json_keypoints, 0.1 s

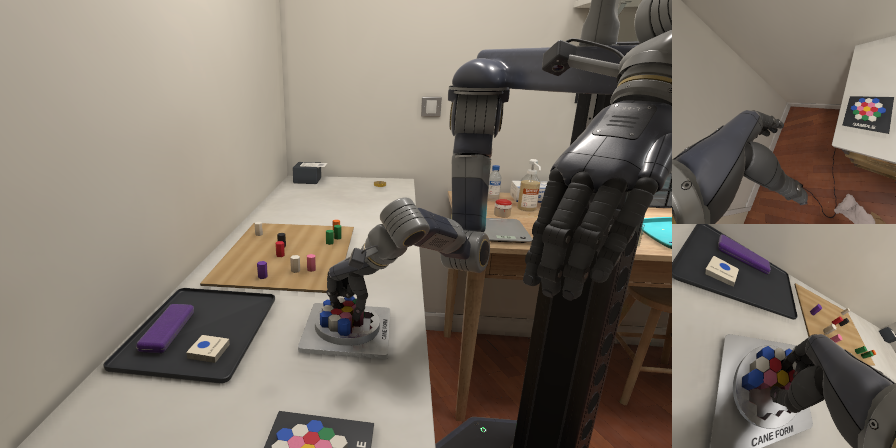R 457 -206 49, 0 0 -100, 24 -97 0, 17, tips 15 24 124, 15 68 126, 7 43 68, -10 41 61, -21 39 55. L 559 241 353, 0 0 -100, -100 0 0, 96, tips 15 12 123, 21 -106 124, 4 -106 125, -13 -107 122, -28 -104 102. Base. Camera 957 401 522, -58 -74 -34, -79 62 -1
{"right": {"points": [457.3, -206.6, 169.3, 452.5, -188.6, 49.3, 461.3, -224.2, 49.2], "thumb": [15.5, 24.1, 124.2], "index": [15.2, 68.0, 125.7], "middle": [6.8, 43.5, 67.9], "ring": [-9.9, 41.3, 61.0], "little": [-21.4, 39.5, 54.8]}, "left": {"points": [558.8, 241.4, 472.6, 500.6, 241.1, 352.7, 616.6, 241.1, 352.4], "thumb": [15.1, 12.0, 123.1], "index": [21.1, -105.6, 124.2], "middle": [4.0, -106.2, 125.3], "ring": [-12.5, -106.9, 121.5], "little": [-28.1, -104.4, 102.2]}, "base": [0.0, 0.0, 0.000]}

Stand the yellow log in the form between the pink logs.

{"right": {"points": [458.3, -206.9, 174.8, 453.4, -188.6, 54.9, 462.3, -224.6, 54.8], "thumb": [15.6, 24.1, 124.2], "index": [14.8, 68.8, 125.9], "middle": [6.3, 43.3, 72.5], "ring": [-9.9, 39.1, 63.4], "little": [-21.4, 38.9, 59.4]}, "left": {"points": [559.0, 241.1, 472.5, 500.8, 241.0, 352.6, 616.8, 241.0, 352.4]}, "base": [0.0, 0.1, 0.000]}
